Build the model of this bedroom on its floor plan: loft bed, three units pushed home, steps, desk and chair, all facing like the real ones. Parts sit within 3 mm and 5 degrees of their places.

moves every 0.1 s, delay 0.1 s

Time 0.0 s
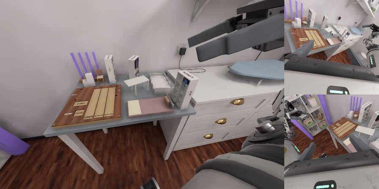C538 R525510298414546523528505596110e611545296 L421523271556528578583476450110e387566185 E472538

hold
E507498
E525494
E551487
E580480
E607472
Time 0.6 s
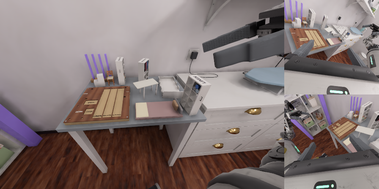C536 R537511292420546538545505589110e622546275 L430524284569528567572476435110e381567207 E482536

E631466
E648462
E660459
E664458
E661459
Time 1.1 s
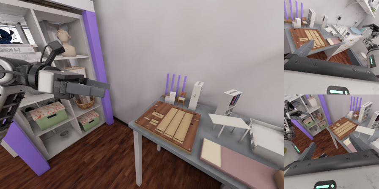C525 R571515252464546581592505538110e623550184 L485528316596528505512476404110e397572289 E523525

E651461
E635465
E613471
E586478
E554486
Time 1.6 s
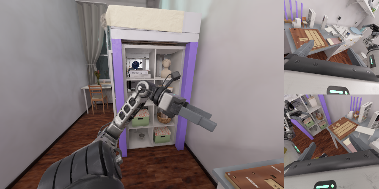C514 R569520196530546583593505463110e559555111 L551533302573528437442476422110e469576344 E567514

hold
hold
hold
hold
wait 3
R500498500 L500498500
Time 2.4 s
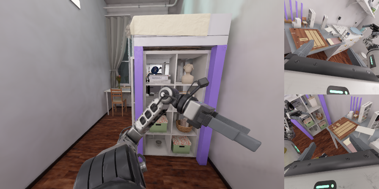C512 R564521187542546578587505451110e543556104 L561534294564528428432476431110e486577347 E575512

R500494500e500494500 L500494500e500494500
R500488500e500488500 L500488500e500488499
R500482500e500483500 L500482500e500482499
R500478500e500478500 L500478500e500478501
R500474500e499473498 L500474500e501473503
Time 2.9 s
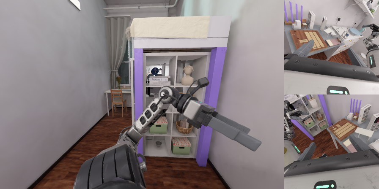C512 R564520187542546578587505451110e543555104 L561533294564528428432476431110e486577347 E575512

R500476500e499475499 L500476500e501476502
R500479500e500479500 L500479500e500479500
R500480500e500481500 L500480500e500480499
R500479500e500479500 L500478500e500479500
R500479500e500479500 L500479500e500479500
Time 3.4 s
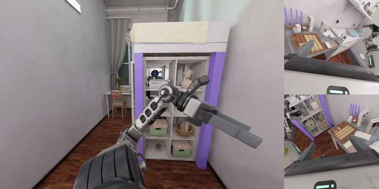C512 R564519187542546578587505451110e543555103 L561532294564528428432476431110e486577348 E575512

R500479500e500479500 L500480500e500479500
R500480500e500480500 L500480500e500480500
R500480500e500481500 L500480500e500480500
R500480500e500480500 L500480500e500480500
R500481500e500481500 L500481500e500481500
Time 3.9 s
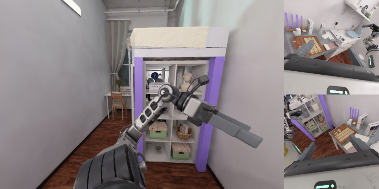C512 R564519187542546578587505451110e543554103 L561532294564528428432476431110e486576348 E575512

R500482500e501482500 L500482500e500482500
R500483500e501483500 L500483500e500483499
R500483500e501484501 L500483500e500484498
R500487500e502488502 L500487500e499487496
R500493500 L500493500e499493497
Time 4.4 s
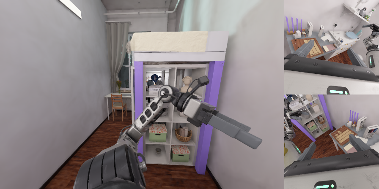C512 R564520187542546578587505451110e543555103 L561533294564528428432476431110e486577348 E575512

hold
hold
L500499500
hold
hold
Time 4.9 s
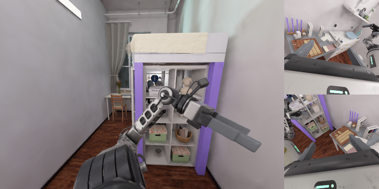C512 R564521187542546578587505451110e543556104 L561534294564528428432476431110e486577347 E575512

E495503
E477512
E449526
E417543
E388558
E366569
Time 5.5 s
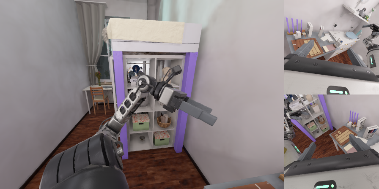C519 R572518204521546586596505473110e572553118 L543531307579528446451476416110e457574339 E561519

E352576
E347578
E352576
E367568
E391556
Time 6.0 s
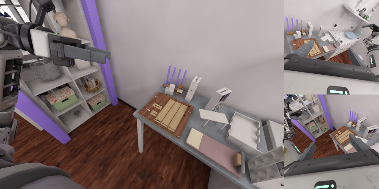C543 R566509264453546575586505551110e628543204 L472522315594528519526476406110e389565276 E515543

E422540
E455523
hold
hold
hold
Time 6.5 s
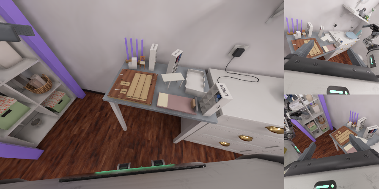C553 R551505286430546555564505577110e629540250 L445518302582528550556476421110e380561237 E495553

hold
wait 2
R503497503498498505500 L504493500497502497500
R505495506495495511500 L509486500493505494500
R507494510492492517500 L515482499490508492500
R507493514490490520500 L518479497488509492500
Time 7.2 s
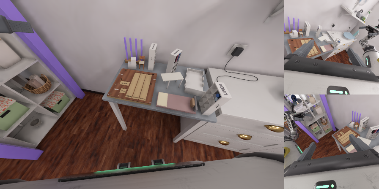C553 R552504287424542550560513579110e628544252 L446515302585527546552470420110e378557238 E495553

R504495518488488521500 L518481497489508495500
R499499522486487520500 L516485498490507498500
R490503525485486515500 L514488498491506500500
R483505525486486510500 L514489498491505501500
R479507521488489505500 L516491498490504503500
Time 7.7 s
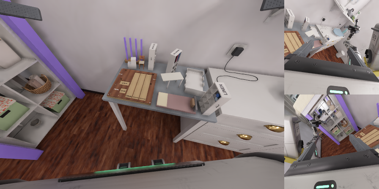C553 R551503298404520522529550582110e625553254 L456506300592528527538450422110e375543246 E495553

R478508517491492501500 L518493498489503506500
R480507513493495499500 L520495499488501509500
R483506509495497498500 L520498502487499512500
R486505507496498497500 L517503506487495515500
R486506506496498496500 L513509510488492516500
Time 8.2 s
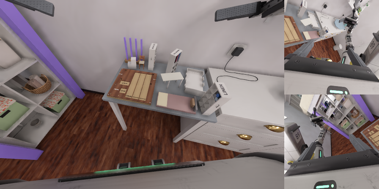C553 R541507307402519504515565575110e628539257 L466503300588545515543439434110e380533264 E495553

R476513508494497492500 L507515513490489516500
R466520512492497486500 L500519517491486516500
R463528515492499480500 L493523521493484516500
R466536515493503476500 L488527522495484515500
R476539515495507474500 L482530522496484515500
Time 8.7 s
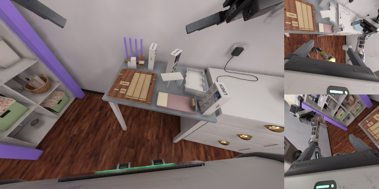C553 R526516313408539496526569567110e619539278 L468512308565573521574446459110e387522274 E495553

R487540516497510474500 L477532522497484515500
R500540518499512475500 L473533521498484514500
R510538519500514476500 L472534519499486513500
R519535520502516477500 L471535516500488513500
R527533520503517478500 L469535513500489512500
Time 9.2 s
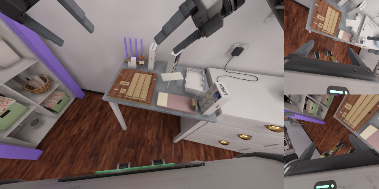C553 R521538322437577508568550554110e610534290 L456530320535588532594468487110e386523273 E495553

R536530520503518479500 L469535510499490512500
R542527519503519480500 L469535508499492512500
R548523517504520481500 L469535505499494511500
R550519515505520483500 L470535502499495511500
R542514510504516487500 L477527500500496509500
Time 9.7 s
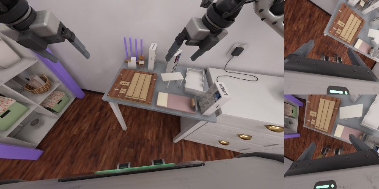C553 R542554333478594528596515525110e612531287 L438550326508594534599490504110e382528267 E495553

R529509505502510491500 L485518499500497506500
R515504502501505496500 L492509499
L497502500500500501500
hold
hold
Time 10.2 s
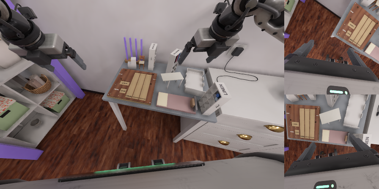C553 R555558336497594534600500508110e616531283 L431558326497594534600500508110e380530263 E495553

hold
L500500500
B500500503
B500500514
B500500529
R499500500 B500500543
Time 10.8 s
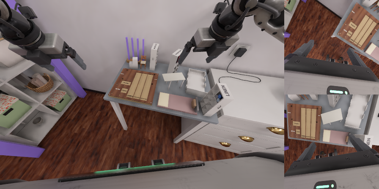C553 R555558336496594534600501509110e616531282 L430558326497594534600500508110e380530265 E495553

R498500500 L499500499 B500500554
L499500499 B500500562
B500500567
R500500501 B500500570
B500500569
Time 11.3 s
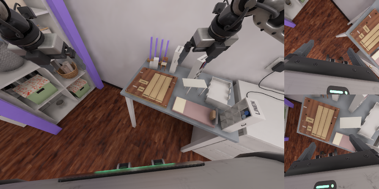C553 R555558336497594534600501509110e617531281 L430558325497594534600500508110e381530266 E495553

B500500564
B500500555
B500500545
R501500499 B500500532
B500500518
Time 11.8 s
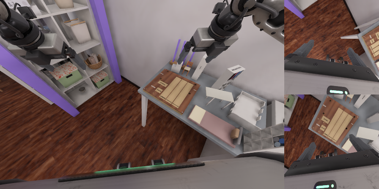C553 R555558336497594534600500509110e616531282 L430558325497594534600500508110e380530264 E495553

L501500501 B503500506
R502500500 B511500500
B524500499
L500501502 B538500500
B549500501
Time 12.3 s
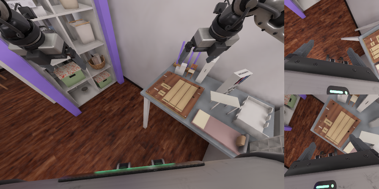C553 R555558336497594534600501509110e616531282 L430558326497594535600500508110e380530262 E495553

B556500501
B560500500
B560500500
B557500501
B551500501
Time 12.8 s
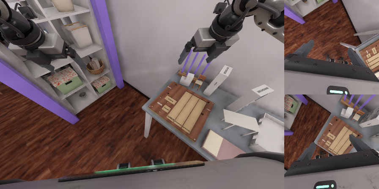C553 R555558336497594534600501509110e616531280 L431558326497594534600500508110e380530260 E495553

B543500500
B532500500
B519500500
hold
B499500494
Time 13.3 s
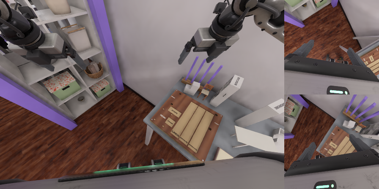C553 R555558336497594534600501509110e616531283 L431558325497594534600500508110e380530262 E495553

B498500485
R500500500 B500500476
L501501501 B501500468
R501500500 B501500459
L501500500 B500500451
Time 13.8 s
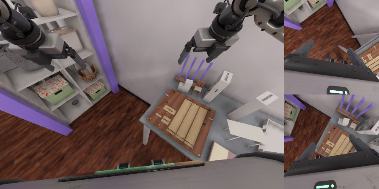C553 R555558336497594534600500509110e615531285 L431558326497594534600500508110e379530261 E495553

B500500444
B500500439
B501500433
B500500429
B500500425
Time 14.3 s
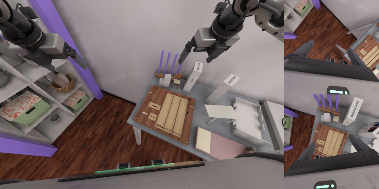C553 R556558336497594534600501509110e614531286 L431558326497594534600500508110e379530260 E495553

R501500499 L501499500 B500500422
B500500421
B500500421
B500500422
R500500500500501499500 B500500423
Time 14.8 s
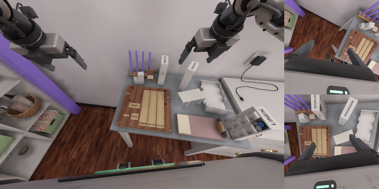C553 R556558336496594534600501509110e614531286 L431558326497594534600500508110e379530260 E495553

B500500426
R499500500500500500500 B500500430
B500500435
B500500441
B500500447
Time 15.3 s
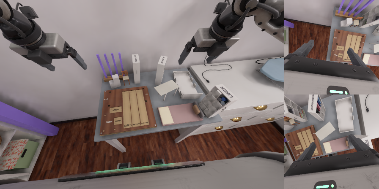C553 R556558336497594534600500508110e614531286 L431558326497594534600500508110e379530261 E495553

B500500454
L499500499 B500500462
B500500471
R499500500 B500500479
B500500488
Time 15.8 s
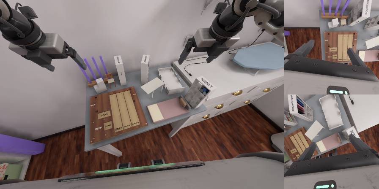C553 R556558336497594534600500508110e615531284 L431558326497594534600500508110e379530262 E495553

R499500501 L499500500
hold
hold
hold
L494504511500498500460
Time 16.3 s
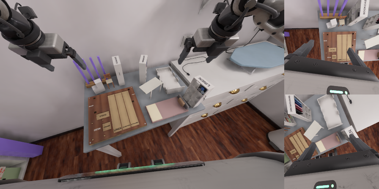C553 R555558336497594534600500508110e616531284 L431558326497594534600500508110e380530263 E495553

L486509524500495500460
L481512533500493500460
L479514538501492500460
L478515539501491500477
L477516539501490501500
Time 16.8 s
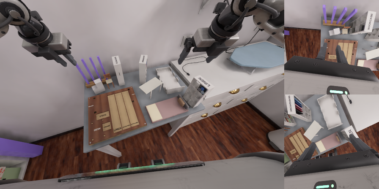C553 R555558336497594534600500508110e616531284 L422564341494594534598500520029e382532267 E495553

L476516539501492501500
L475515539501495500500
L475515538501497500500
L476515537501497501500
L480513532
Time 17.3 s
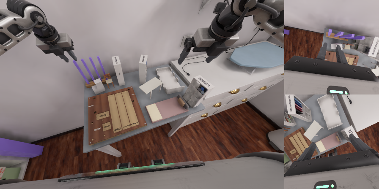C553 R555558336497594534600500508110e616531284 L408573363489594533595500531029e389535277 E495553

L485509524501498500500
L491504513
hold
hold
hold
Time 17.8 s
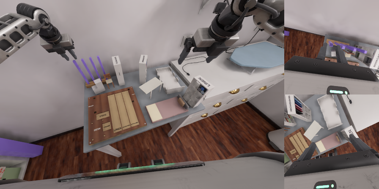C553 R555558336497594534600500508110e616531284 L403576371489594533594500533029e395536283 E495553

L500511502
L499522504
L499526505
L499525504
L499524503
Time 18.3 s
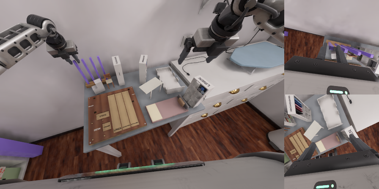C553 R555558336497594534600500508110e616531284 L402587373488594534594500533029e397540283 E495553

L499521504
L499513502
hold
L500500500
L500500500500500501471
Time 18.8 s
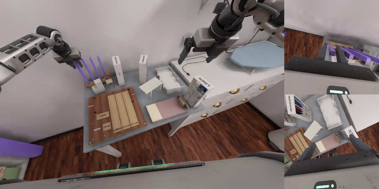C553 R555558336497594534600500508110e616531284 L402592374488593534594500533029e398542284 E495553

hold
L500500500
hold
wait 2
L500490500
L500479500
